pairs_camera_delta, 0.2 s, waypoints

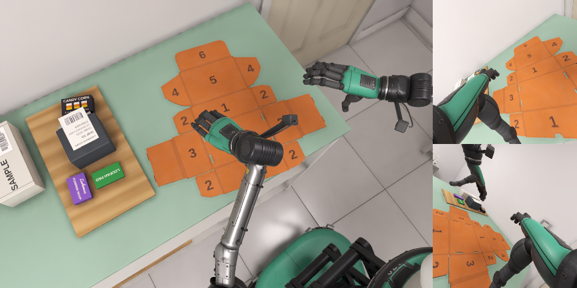R 285 -127 887, -58 15 80, -78 -40 -49, 96, tips 15 -36 106, 21 130 107, 4 130 108, -13 130 104, -30 123 86. L 27 -4 837, -2 35 94, 63 74 -26, 96, tips 15 36 106, 21 -129 107, 4 -131 109, -13 -131 104, -31 -125 83. Base. Camera 962, 2 -35 -94

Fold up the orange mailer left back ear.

R: position x=+0 y=+0 z=+0 rotation rx=+0.0 ry=+0.1 rz=+0.0 thumb thumb_x=+0 thumb_y=+0 thumb_z=+0 index index_x=+0 index_y=+0 index_z=+0 middle middle_x=+0 middle_y=-1 middle_z=+0 ring ring_x=+0 ring_y=+0 ring_z=+0 little little_x=+0 little_y=+0 little_z=+0 | L: position x=+0 y=+0 z=+0 thumb thumb_x=-1 thumb_y=+0 thumb_z=+1 index index_x=+0 index_y=+0 index_z=+0 middle middle_x=+0 middle_y=+1 middle_z=+0 ring ring_x=+0 ring_y=+0 ring_z=+0 little little_x=+0 little_y=+0 little_z=+0 | base forward=+0 left=+0 turn_left=+0.0
